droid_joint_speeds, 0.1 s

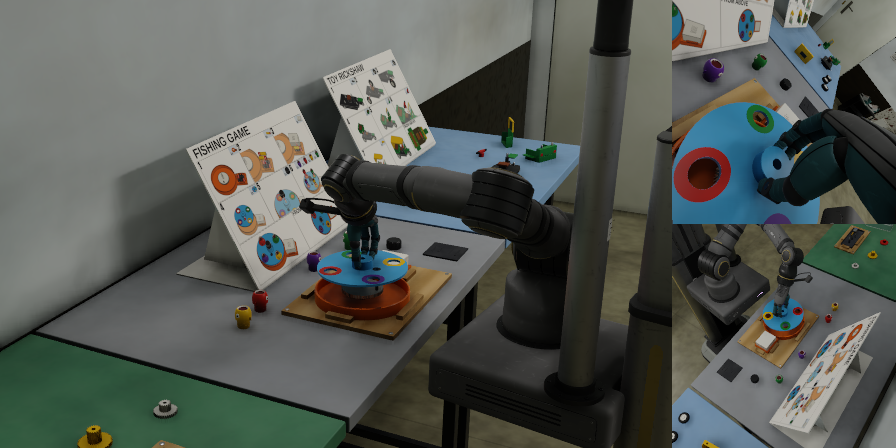R joints -100 59 -95 120 24 65 73, 388 54 90, 0 0 -100, 17 -99 0, 31, tips 13 18 104, 20 62 106, 5 61 105. Torso joints 440. Base. Camera -455 1361 761, 53 -77 -36, -82 -57 0

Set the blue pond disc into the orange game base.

[-0.07, 0.04, 0.10, 0.16, 0.08, -0.26, -0.01, 0.80, 0.000, 0.000, 0.000, 0.000, 0.000, 0.000, 0.000, 0.000, 0.000, 0.000, 0.000, 0.000, 0.00]
